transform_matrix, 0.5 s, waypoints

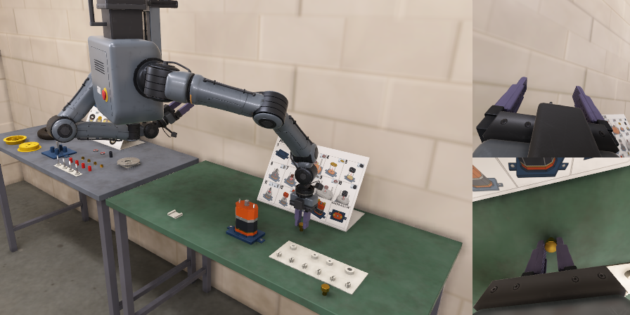R 515 -402 882, 0 0 -100, 34 -94 0, 23. L 328 233 1246, 86 0 51, 0 -100 0, 94. Base. Camera -401 -1396 1640, 49 80 -35, 85 -52 2
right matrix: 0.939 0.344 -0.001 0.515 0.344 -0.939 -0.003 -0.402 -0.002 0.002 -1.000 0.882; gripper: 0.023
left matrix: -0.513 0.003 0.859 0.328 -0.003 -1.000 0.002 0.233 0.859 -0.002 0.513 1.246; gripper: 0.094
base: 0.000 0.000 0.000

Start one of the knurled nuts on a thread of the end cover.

right matrix: 0.701 0.713 0.003 0.444 0.713 -0.701 -0.001 -0.362 0.001 0.003 -1.000 0.999; gripper: 0.000
left matrix: -0.512 0.003 0.859 0.328 -0.003 -1.000 0.002 0.233 0.859 -0.002 0.512 1.246
